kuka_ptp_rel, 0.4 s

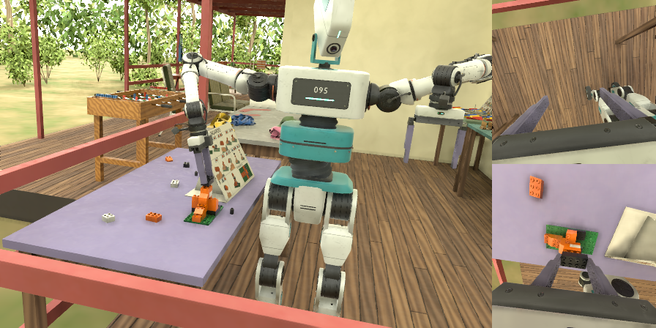R joints 49 110 -79 133 -85 55 108, 226 -382 142, 0 23 -97, -100 1 0, 62. L joints -3 114 12 124 114 -84 36, 329 362 326, 0 0 -100, 0 -100 0, 128. Torso joints 398. Base. Camera 1673 63 618, -94 -19 -26, -22 97 7

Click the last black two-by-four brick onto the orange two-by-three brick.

R: PTP_REL {A1 -0.07, A2 -0.59, A3 -0.02, A4 -0.44, A5 -0.20, A6 -0.02, A7 0.16}
R: GRIP(52.5)
L: PTP_REL {A1 -0.10, A2 0.07, A3 0.08, A4 -0.03, A5 0.04, A6 0.04, A7 0.01}
